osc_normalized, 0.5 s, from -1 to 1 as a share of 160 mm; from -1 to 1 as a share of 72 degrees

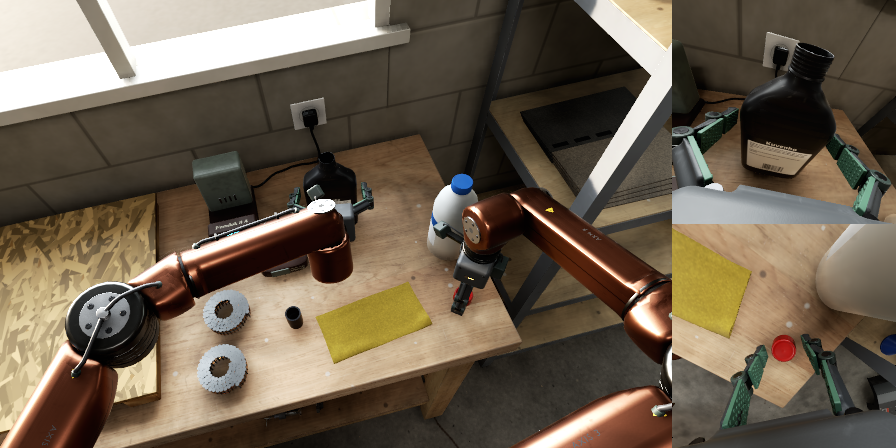R 451 -520 24, 0 0 -100, 76 -66 0, 61. L 734 -302 113, 89 -18 -42, -19 -98 0, 138. Camera 100 -217 904, 56 -8 -82, -23 -97 -7

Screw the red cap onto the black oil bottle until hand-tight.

[-0.001, 0.001, -0.001, 0.000, 0.000, 0.000, 0.59, -0.001, 0.002, -0.002, 0.001, 0.000, -0.005, -0.48]
